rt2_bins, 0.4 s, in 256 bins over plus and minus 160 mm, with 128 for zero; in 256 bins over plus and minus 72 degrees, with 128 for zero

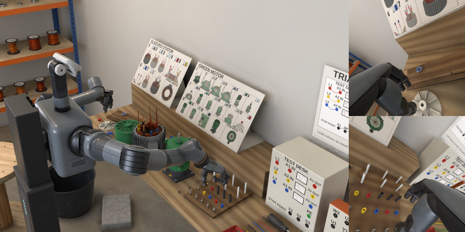R 539 -404 140, -1 0 -100, 94 -33 -1, 60, tips 17 11 124, 27 87 125, 6 88 124, -13 40 67. L 453 505 119, 0 0 -100, -70 -72 1, 36, tips 17 -20 123, 26 -73 125, 6 -73 125, -13 -40 67. Base. Camera -402 -1595 1292, 46 74 -48, 85 -53 0

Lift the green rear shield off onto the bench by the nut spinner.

0 131 188 166 128 128 139 114 128 128 128 128 129 128 128 128 128 128 128 129 128 128 128 128 128 128 158 128 128 128 128 128 128 128 128 128 128 128 128 128 128 128
